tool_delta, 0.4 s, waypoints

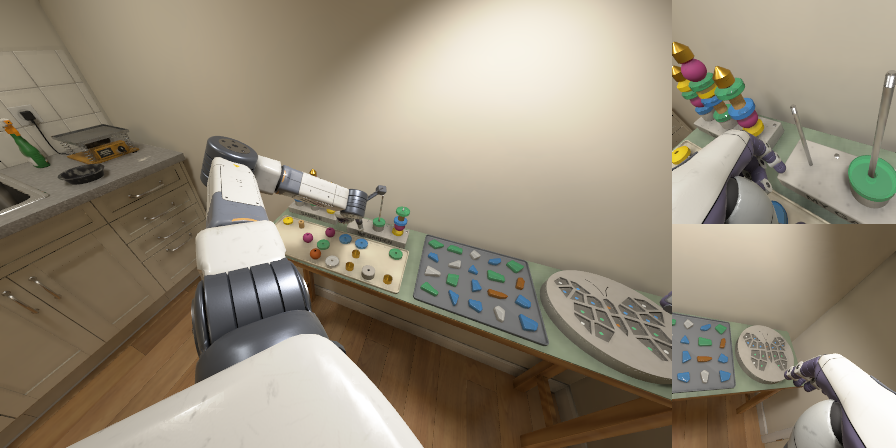R 365 185 138, 0 100 0, 89 0 46, 96, tips 15 -12 123, 21 106 124, 4 106 125, -13 107 122, -28 104 102. L 76 535 644, 30 94 15, 44 0 -90, 37, tips 15 -11 124, 15 -83 126, 6 -44 74, -10 -40 66, -21 -39 59. Base. Head 63 40. Camera 610, 0 64 77, 100 0 0

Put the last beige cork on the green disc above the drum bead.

R500501501500500500500 L394402470500499500500t500500500i500499500m500500500r500500499l500500500 B500500500 E500500
